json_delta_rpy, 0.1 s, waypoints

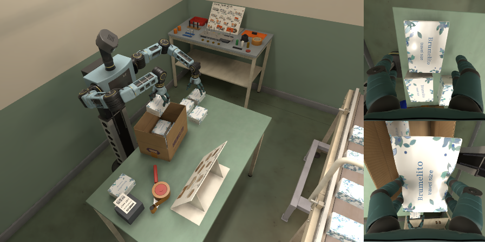R 393 47 339, -13 -2 -99, -98 -12 13, 70, tips 18 -41 131, 19 45 131, -19 46 131, -19 -45 131. L 387 505 107, 0 -1 -100, 100 3 0, 112, tips 19 68 130, 19 -68 130, -19 -68 130, -19 68 130. Base. Camera 1196 -818 1338, -41 56 -72, 84 54 -6

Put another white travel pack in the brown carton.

{"right": {"position": {"x": -3.7, "y": 19.1, "z": -3.7}, "rotation": {"roll": 0.1, "pitch": 0.1, "yaw": 1.0}, "grip": 0.50, "thumb": {"thumb_x": 0.1, "thumb_y": 3.4, "thumb_z": -0.1}, "index": {"index_x": 0.0, "index_y": -6.6, "index_z": 0.6}, "middle": {"middle_x": 0.0, "middle_y": -4.5, "middle_z": 0.7}, "ring": {"ring_x": 0.0, "ring_y": 4.3, "ring_z": 0.1}}, "left": {"position": {"x": 0.6, "y": 0.0, "z": -1.6}, "rotation": {"roll": 0.1, "pitch": -0.3, "yaw": 0.1}, "index": {"index_x": 0.0, "index_y": 0.3, "index_z": 0.0}, "middle": {"middle_x": 0.0, "middle_y": 0.2, "middle_z": 0.0}, "ring": {"ring_x": 0.0, "ring_y": 0.2, "ring_z": 0.0}}, "base": {"forward": 0.1, "left": -0.4, "turn_left": 0.1}}
